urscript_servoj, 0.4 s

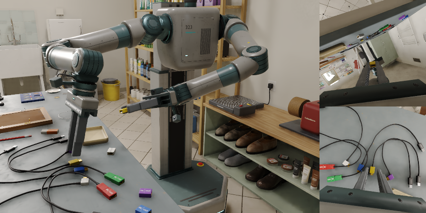R joints 29 78 -28 96 -115 93 -88, 495 -693 48, 4 -26 -97, -99 -15 0, 33. L joints 75 -21 -112 80 -39 -37 -76, 462 -505 132, 28 -96 0, 91 27 31, 21. Torso joints 649. Camera 1269 -809 418, -84 44 -31, 46 89 -1
servoj([0.5133, 1.3667, -0.4872, 1.6685, -2.0099, 1.6292, -1.5402]) # right
rq_move(189) # right
servoj([1.3011, -0.3639, -1.9614, 1.4001, -0.6831, -0.6426, -1.3218]) # left
rq_move(212) # left
set_torso([0.649])

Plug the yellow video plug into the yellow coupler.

servoj([0.4775, 1.3508, -0.5056, 1.6406, -2.0319, 1.5717, -1.5422]) # right
servoj([1.3020, -0.3641, -1.9616, 1.4011, -0.6815, -0.6436, -1.3220]) # left
rq_move(254) # left
